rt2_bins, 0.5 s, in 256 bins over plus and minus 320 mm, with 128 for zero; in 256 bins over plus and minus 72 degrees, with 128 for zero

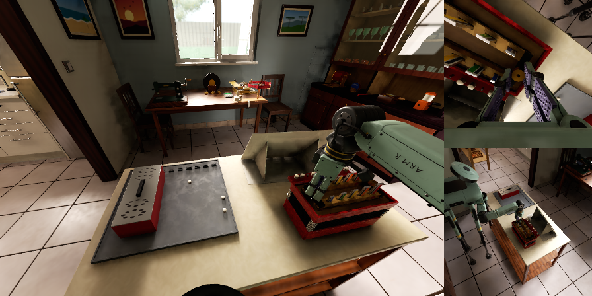R 514 -358 180, 0 0 -100, -54 84 0, 22. Base. Camera 243 -11 572, 81 -11 -58, -13 -99 0

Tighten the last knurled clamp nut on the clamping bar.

0 128 128 128 128 127 108 214 128 128 128
